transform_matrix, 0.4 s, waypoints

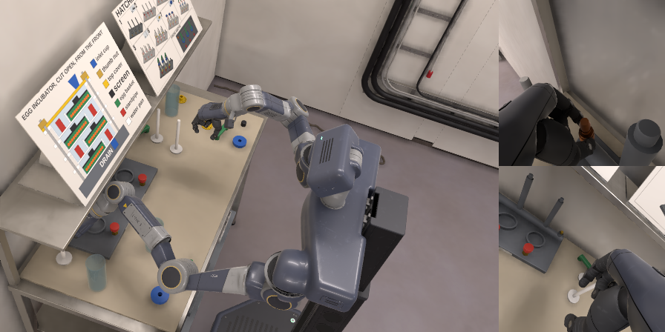R 463 -266 1116, 5 0 -100, 100 -5 5, 25, tips 15 19 125, 15 75 125, 6 43 74, -10 40 66, -21 39 59. L 764 132 945, 49 -14 -86, -38 -92 -6, 5, tips 16 -32 124, 16 -62 125, 7 -44 66, -10 -41 58, -20 -38 54. Base. Camera 184 898 2344, 6 -66 -75, -94 -28 17
right matrix: 0.054 0.997 0.051 0.463 0.999 -0.054 0.001 -0.266 0.004 0.050 -0.999 1.116; gripper: 0.025; thumb: 0.015 0.019 0.125; index: 0.015 0.075 0.125; middle: 0.006 0.043 0.074; ring: -0.010 0.040 0.066; little: -0.021 0.039 0.059
left matrix: 0.787 -0.378 0.488 0.764 -0.355 -0.924 -0.142 0.132 0.505 -0.061 -0.861 0.945; gripper: 0.005; thumb: 0.016 -0.032 0.124; index: 0.016 -0.062 0.125; middle: 0.007 -0.044 0.066; ring: -0.010 -0.041 0.058; little: -0.020 -0.038 0.054
base: 0.000 0.000 0.000

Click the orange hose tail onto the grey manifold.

right matrix: 0.054 0.997 0.050 0.464 0.999 -0.054 0.001 -0.266 0.003 0.050 -0.999 1.116; index: 0.015 0.074 0.125; middle: 0.006 0.044 0.074; ring: -0.010 0.041 0.066; little: -0.021 0.040 0.059
left matrix: 0.790 -0.378 0.483 0.763 -0.355 -0.924 -0.142 0.132 0.500 -0.059 -0.864 0.934; gripper: 0.000; thumb: 0.017 -0.052 0.117; index: 0.019 -0.042 0.118
